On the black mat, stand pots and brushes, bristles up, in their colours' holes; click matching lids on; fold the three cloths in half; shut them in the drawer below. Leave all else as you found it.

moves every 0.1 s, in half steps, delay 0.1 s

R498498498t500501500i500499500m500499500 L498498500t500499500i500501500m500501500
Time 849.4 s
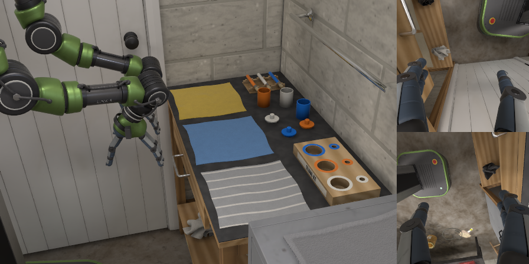C532 R447685522500600500600500501126t500425646i512574647m488574647e393604481 L437706599500600500400500499126t500575645i512426647m488426647e382608579

R504494503502496498500t500509500i500491500m500491500 L499494496498504498500t500491500i500509500m500509500
R513488508505490493500t500512500i500488500m500488500 L501486494497512493500t500488500i500512500m500512500
R524480514508482487500t500511500i500489500m500489500 L504476489494520487500t500489500i500511500m500511500
R533472520513474484500t500510499i500490499m500490499 L507466485493528482500t500489500i500511500m500511500
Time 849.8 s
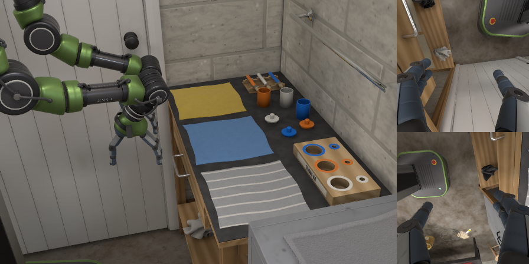C532 R450683523503600502600497506109t500436646i512562647m488562647e393604481 L437705598503600498400503505110t500564646i512437647m488437647e379609579

R540466525514468480500t500511500i500489500m500489500 L509458481491534480500t500489500i500511500m500511500
R544462528516464480500t500511500i500489500m500489500 L512454480492538478500t500489500i500511500m500511500
R544460528514464480500t500511500i500489500m500489500 L514452480492538478500t500489500i500511500m500511500
R542458528514464480500i500494500m500494500 L518452479491540480500t500489500i500511500m500511500
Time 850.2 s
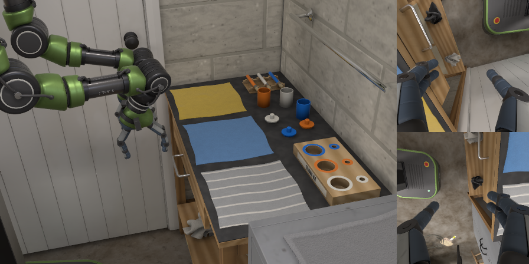C532 R457677528513598513596485524084t500449646i512550647m488550647e394603482 L440697595514599491404516525085t500551646i512450647m488450647e370610576

R538458527512464480500t500502500i500498500m500498500 L520450479493540481500t500489500i500511500m500511500
R536456527512462480500t500506500i500495500m500495500 L520450479495540481500t500489500i500511500m500511500
R534454526510462479500t500516498i500487499m500487499 L518448479495540481500t500497500i500503500m500503500
R532452524510462479500t500505500i500497500m500497500 L518446477497540481500t500486498i500511499m500511499
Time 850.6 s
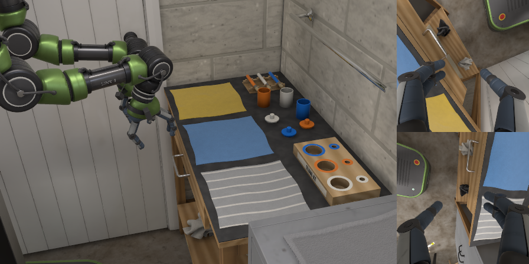C532 R464670533520595523586472543069t500457646i512543647m488543647e395603483 L444689591522596483415527546061t500540646i512461647m488461647e364610575

R530450524507462481500t500496500i500503500m500503500 L518446477497542481500t500497499i500503499m500503499
R528450523507462481500i500506500m500506500 L516446478499542484500t500486497i500511498m500511498
R527448521505460481500 L516444478501542484500t500503500i500499500m500499500
R523450520505460481500 L514444480501542484500t500503501
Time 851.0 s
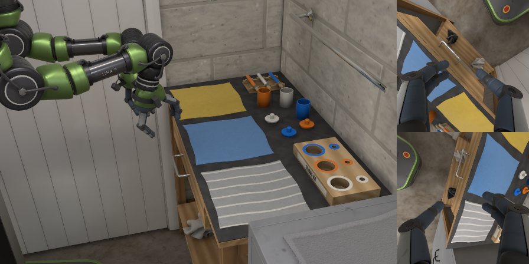C532 R469663537524592531572462558073t500454646i512545647m488545647e395603484 L447681588526594477430535563045t500531644i512468646m488468646e361610574

R521448518503460482500 L514444480503542484500i500496501m500496501
R519446518501460482500 L512442480503542484500t500503501
R518446515499460482500 L510442479505542485500
R516446513499460482500 L509442481507542485500
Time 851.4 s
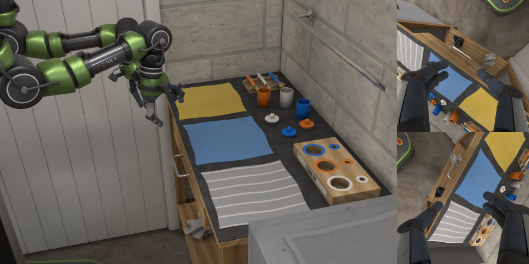C532 R474653541525588540549453574074t500453646i512545646m488545646e396602485 L449670584528591471454539580054t500536646i512465646m488465646e356610573

R514446511499460482500 L509442481509542485500
R514444511497460483500 L509440483508542487500
R513444508495460483500 L507440485510542488500
R509444506493462482500 L506440487510540488500
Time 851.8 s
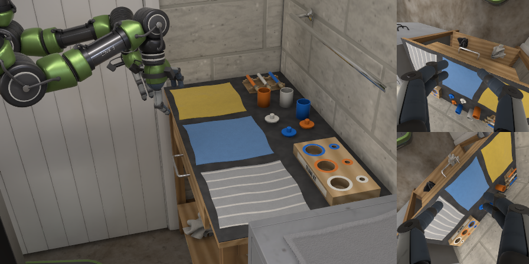C532 R476645543524587544528451582075t500453646i512545646m488545646e396602486 L451661582528591469476538589054t500536646i512465646m488465646e354610573

R508444503493462482500 L504440487513540486500
R506444503491462484500 L504438489515540486500
R504444499489460484500 L502438490517540487500
R503444494487460483500 L501438492516540489500
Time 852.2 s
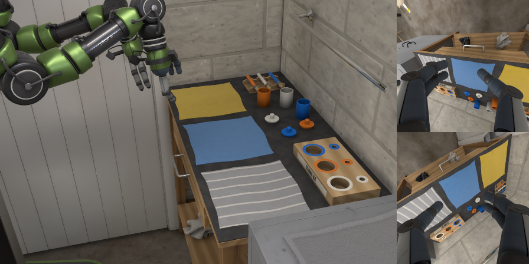C532 R478635544522586545503453588075t500453646i512545646m488545646e397601487 L452651580527591469501532595054t500536646i512465646m488465646e352610574

R503444492486462485500 L499438492518540489500
R502442490484462485500 L499436494518538489500
R502442488482464485500 L499436496520538489500
R501442484480464484500 L498436498523538488500
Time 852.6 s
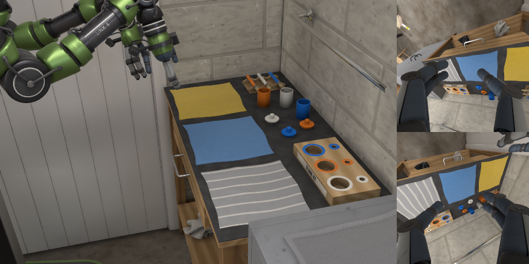C532 R478624543520589542476463590075t500453646i512545646m488545646e398600488 L453639579526593474528519594054t500536646i512465646m488465646e351609574

R499440482480464486500 L496436499524538488500
R498440479478464486500 L496434501524536488500
R496440475478466486500 L493432503524534490500
R495440471476468488500 L493432505526534488500
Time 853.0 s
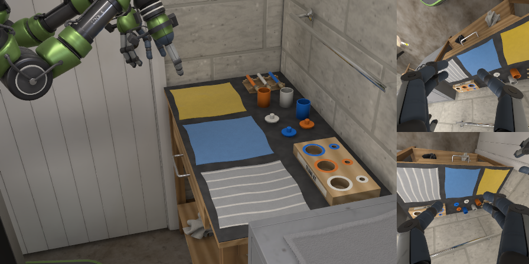C532 R479614539519592535454477586075t500453646i512545646m488545646e399600490 L452628580527594481548503587054t500536646i512465646m488465646e349609574

R493440468474468487500 L493432507528532489500
R494438466472470489500 L490430508530532489500
R492440464472472489500 L490432508528528491500
R492444464473476489500 L490436508526526490500
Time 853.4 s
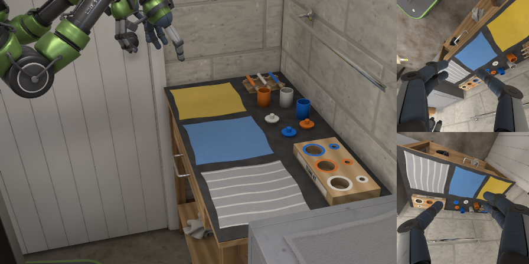C532 R478604534520595523438494578075t500453646i512545646m488545646e399599491 L451616582530595492564486576054t500536646i512465646m488465646e348609575

R492452468477480492500 L492446509524522492500
R492462474481484495500 L493456507519518493500
R495474483487488496500 L493470505513512496500
L496484501507506497500
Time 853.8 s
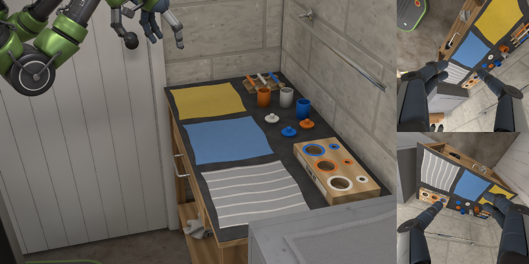C532 R477598529522596515431505572075t500453646i512545646m488545646e399599492 L450609583533594499571475566054t500536646i512465646m488465646e348609575

hold
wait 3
R496498497
R495498495 L494498497
hold
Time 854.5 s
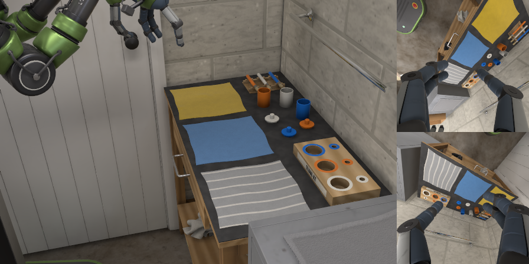C532 R477597529522597513429507570075t500453646i512545646m488545646e399599492 L450608583534594500572474565054t500536646i512465646m488465646e347609575

hold
hold
L498498498
B503502501
B510507505
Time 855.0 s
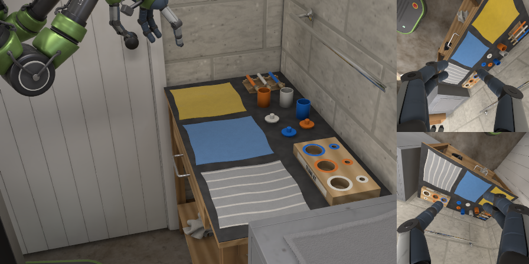C532 R477597528522597513429507570075t500453646i512545646m488545646e399599492 L450608583534594500572474565054t500536646i512465646m488465646e347609575

B519514510
B528520515
B536526519
B543531522
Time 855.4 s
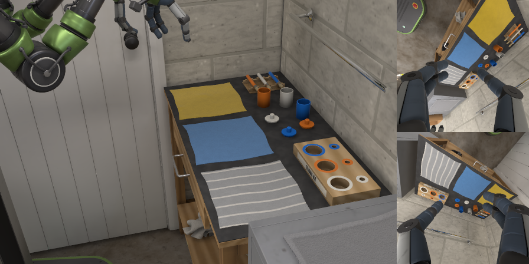C532 R485596539522596514427507568075t500453646i512545646m488545646e412599503 L456607593535594502569473567054t500536646i512465646m488465646e357609584

B548535524
B551538526
B552539527
B552538527
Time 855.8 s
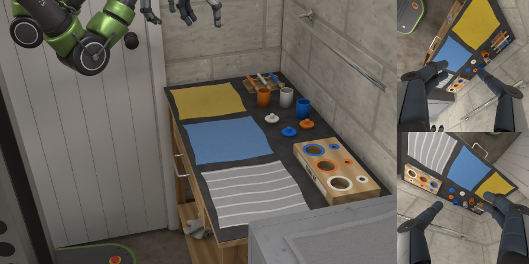C532 R505597567521597516422507562075t500453646i512545646m488545646e435599525 L473608618534594504564474572054t500536646i512465646m488465646e373609602

B549536526
B545533524
B540529521
B533524518
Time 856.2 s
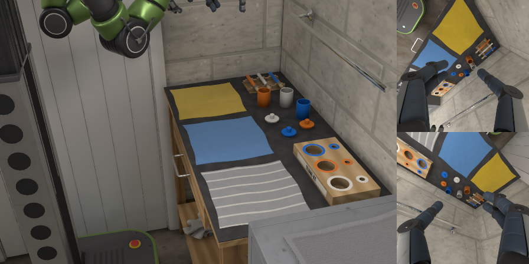C532 R522597596519597517417507556075t500453646i512545646m488545646e454599547 L485608644533594506558474577054t500536646i512465646m488465646e386609619

B525518513
B516511508
hold
hold
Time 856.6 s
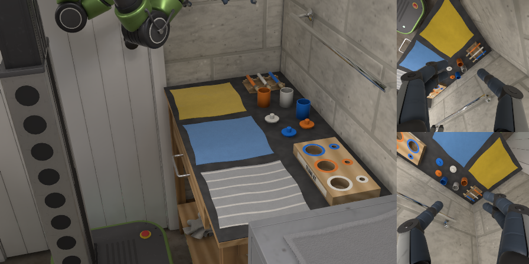C532 R528597609519597517415507553075t500453646i512545646m488545646e460599555 L490608656533594508555474579054t500536646i512465646m488465646e391609625

hold
hold
hold
hold
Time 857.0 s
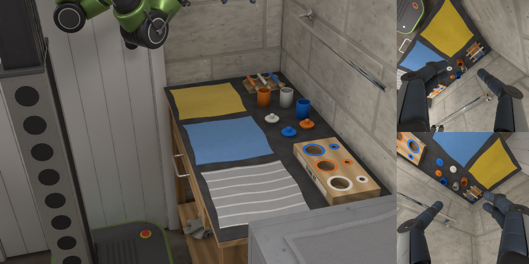C532 R527596607519596518416507553075t500453646i512545646m488545646e460599555 L489607654533594508555473579054t500536646i512465646m488465646e391609625

hold
hold
hold
hold
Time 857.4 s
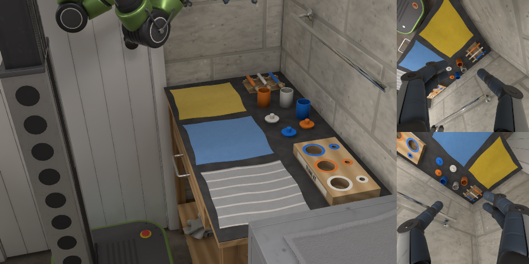C532 R528597608519597518416507553075t500453646i512545646m488545646e460599555 L490608656533594508556474579054t500536646i512465646m488465646e391609625

hold
hold
hold
R498502499 L498502499
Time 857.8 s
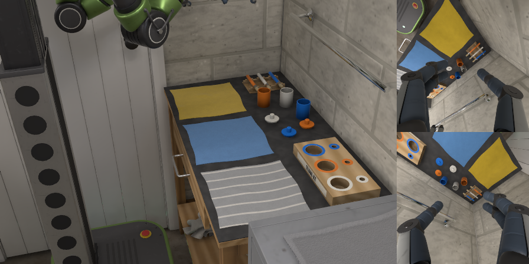C532 R528597608519597518416507553075t500453646i512545646m488545646e460599555 L490608655533594508555474579054t500536646i512465646m488465646e391609625

R496506498e500508500 L498506499e500508500
R497516497e500518500 L497516497e502518501
R497526497e502528501 L497526497e504530502
R499536497e502538501 L497536497e504540502
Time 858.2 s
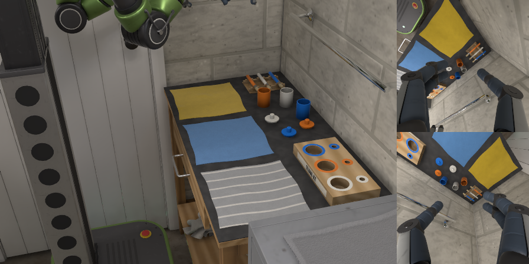C532 R528598608519597518416507553075t500453646i512545646m488545646e460600555 L490609655533594508555474579054t500536646i512465646m488465646e391610625

R499546497e500546500 L499546497e500548500
R499556497e499552497 L499556497e496550498
R499564497e496556494 L498562499e492550499
R496558498e497554497 L496558498e494550500
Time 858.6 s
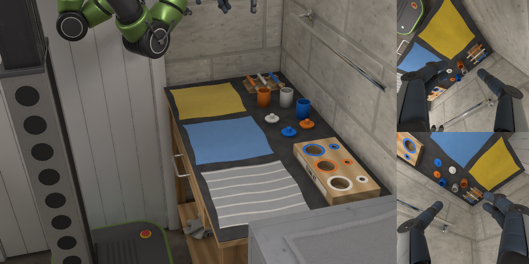C532 R528606608519597518416507553075t500453646i512545646m488545646e460607555 L490617655533594508555474579054t500536646i512465646m488465646e391617625

R496554498e500552500 L496554498e498552499
R496550498e502552501 L499550497e502554501
R499550497e502552501 L499550497e502554501
R499552497e500552500 L499552497e502552501
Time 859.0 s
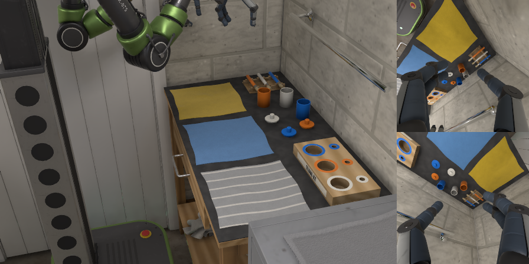C532 R528616608519597518416507553075t500453646i512545646m488545646e460617555 L490627655533594508555474579054t500536646i512465646m488465646e390626625

R499550497e502552501 L499550497e502552501
R499552497e500552500 L499552497e500552500
R497550497e500552500 L499550497e502552501
R497548497e502552501 L498548499e502552501
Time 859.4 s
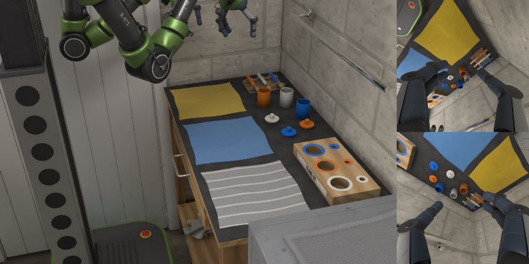C532 R528626608519597518416507553075t500453646i512545646m488545646e460628554 L490637655533594508555474579054t500536646i512465646m488465646e390637625

R498550499e500552500 L498550499e500552500
R498550499e502550501 L498550499e500552500
R498550499e502550501 L497550497e502552501
R499550497e500552500 L497550497e502552501
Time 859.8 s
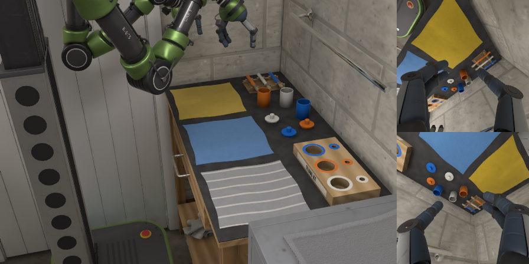C532 R528635608519597518416507553075t500453646i512545646m488545646e460637555 L490646655533594508555474579054t500536646i512465646m488465646e390646625

R499550497e502552501 L499550497e502552501
R499550497e500552500 L498550499e502552501
R499548497e502552501 L498548499e504552500
R499548497e502552501 L499548497e504554502
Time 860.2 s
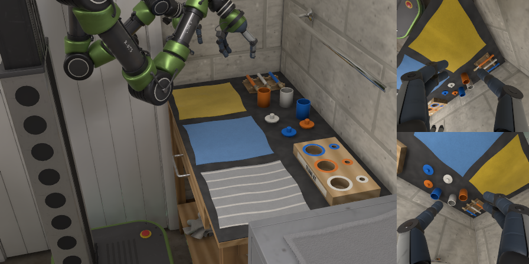C532 R528644608519597518416507553075t500453646i512545646m488545646e460645555 L490655655533594508555474579054t500536646i512465646m488465646e390655625

R498550499e500552500 L499550497e502554501
R496550498e500552500 L499550497e502552501
R496550498e500552500 L498550499e500552500
R497552497e500552500 L498552499e500552500
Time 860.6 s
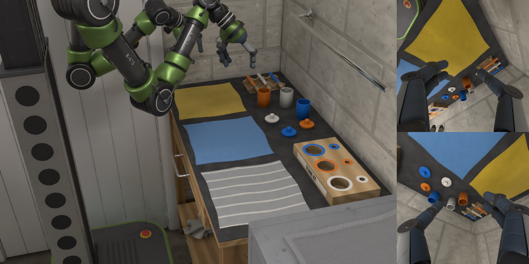C532 R528652608519597518416507553075t500453646i512545646m488545646e460654555 L490663655533594508555474579054t500536646i512465646m488465646e390664625

R499552497e502552501 L498550499e502552501
R499552497e502552501 L499550497e502552501
R498546499e503550503 L499546497e504552502
R498540499e505548504 L499540497e508554501
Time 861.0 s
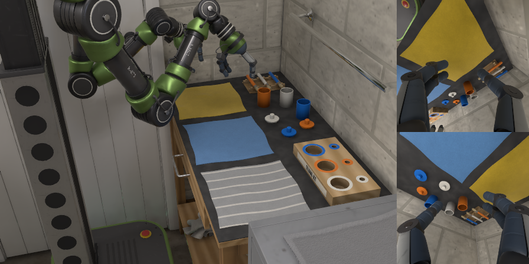C532 R528660608519597518416507553075t500453646i512545646m488545646e460661555 L490671655533594508555474579054t500536646i512465646m488465646e390670625

R498530499e506540507 L498530499e510546502
R499520497e505528504 L498520499e508532501
hold
hold
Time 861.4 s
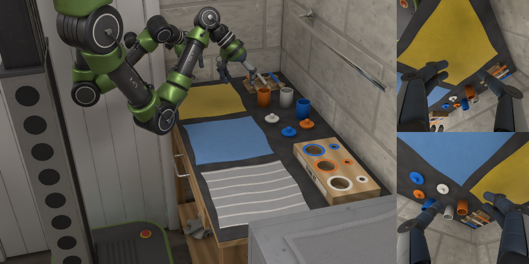C532 R528666608519597518416507553075t500453646i512545646m488545646e460668555 L490677655533594508555474579054t500536646i512465646m488465646e391678625

hold
R509506510500502500500
R521512526502504501500
R538518544501508503500 L499500497
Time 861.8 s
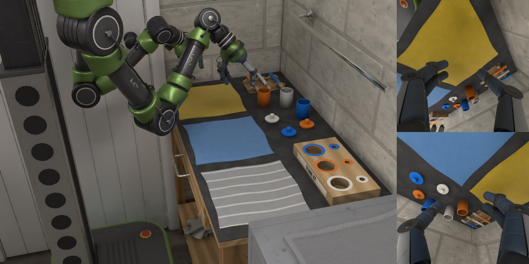C532 R529667609519597518416507554075t500453646i512545646m488545646e461668556 L490678655533594508555474579054t500536646i512465646m488465646e391679625

R550522556503510503500
R555524565503512503500
R556526567503512503500
R556526567503512503500
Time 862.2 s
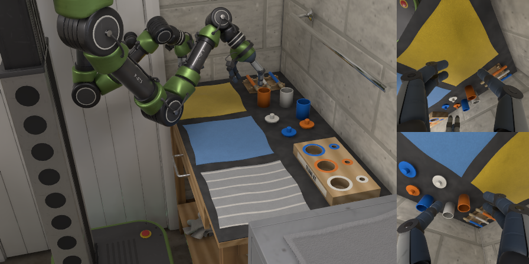C532 R537671618518597517419504559075t500453646i512545646m488545646e465664561 L490678655533594508555474579054t500536646i512465646m488465646e391679625

R558526568503512503500
R559526566503510503500
R555530565504510502500
R547544553504510502500
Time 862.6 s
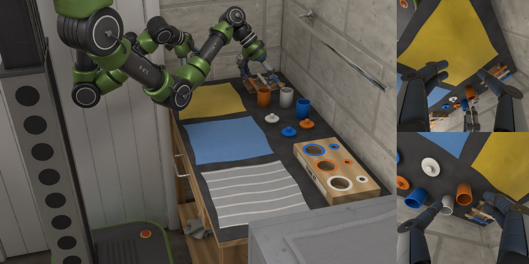C532 R549677632516597517424502565075t500453646i512545646m488545646e474653571 L490678655533594508555474579054t500536646i512465646m488465646e391679625

R533560540504508502500
R519570521
R507572509
R502560501
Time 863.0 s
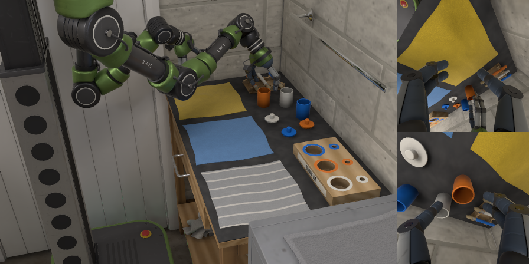C532 R553688637516597517426500567075t500453646i512545646m488545646e477649574 L490678655533594508555474579054t500536646i512465646m488465646e391679625

R499546497
R499528497
hold
hold
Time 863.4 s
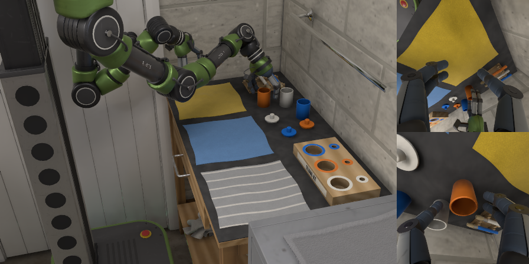C532 R553694637516597518426500567075t500453646i512545646m488545646e476650573 L490678655533594508555474579054t500536646i512465646m488465646e391679625

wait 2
Rt500504500i500496500m500496500
Rt500505500i500495500m500495500
Rt500505500i500495500m500495500
Rt500505500i500495500m500495500
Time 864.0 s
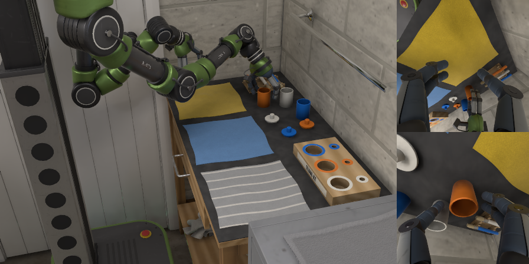C532 R553694637516597518426500567068t500457646i512542646m488542646e476650573 L490678655533594508555474579054t500536646i512465646m488465646e391679625

Rt500505500i500495500m500495500
Rt500505500i500495500m500495500
Rt500505500i500495500m500495500
Rt500505500i500495500m500495500
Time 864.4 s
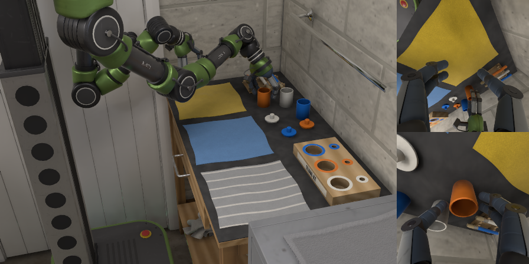C532 R553694637516597518426500567057t500462646i512537646m488537646e476650573 L490678655533594508555474579054t500536646i512465646m488465646e391679625

Rt500505500i500495500m500495500
Rt500505500i500495500m500495500
Rt500505500i500495500m500495500
Rt500505500i500495500m500495500
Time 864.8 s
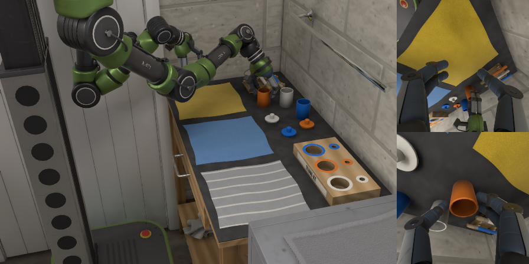C532 R553694637516597518426500567045t500469646i512531647m488531647e476650573 L490678655533594508555474579054t500536646i512465646m488465646e391679625

Rt500505500i500499500m500495500
Rt500500499i500501500m500495500
Rt500502500i500499500m500499500
Rt500508498i500493499m500495499
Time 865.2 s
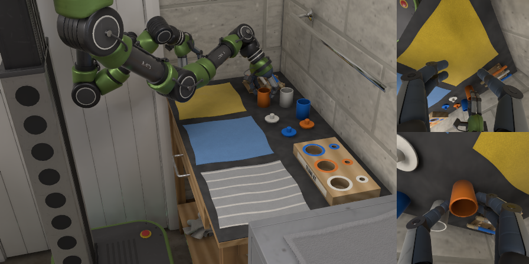C532 R553694637516597518426500567043t500469645i512531647m488528647e476650573 L490678655533594508555474579054t500536646i512465646m488465646e391679625

Rt500515496i500488497m500491497
Rt500518495i500486497m500487497
Rt500516495m500488497
Ri500486497m500488497
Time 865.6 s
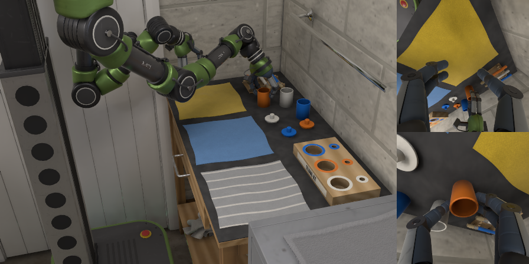C532 R553694637516597518426500567039t500472645i512530647m488527646e476650573 L490678655533594508555474579054t500536646i512465646m488465646e391679625

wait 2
R498476495
R501450487
R506426470
R513420449
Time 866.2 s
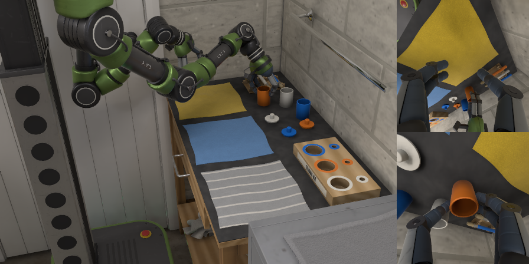C532 R553691637516597518426500567039t500473645i512530647m488527646e476650573 L490678655533594508555474579054t500536646i512465646m488465646e391679625

R521440420
R528466397
R533488381
R534496378
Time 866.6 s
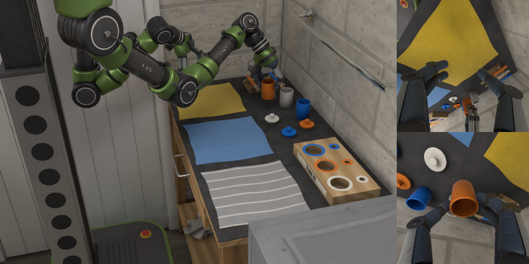C532 R557680623516597518426500567039t500473645i512530647m488527646e478655565 L490678655533594508556474579054t500536646i512465646m488465646e391679625

R535498376
R535498376
R535498376
R535498376i500485496
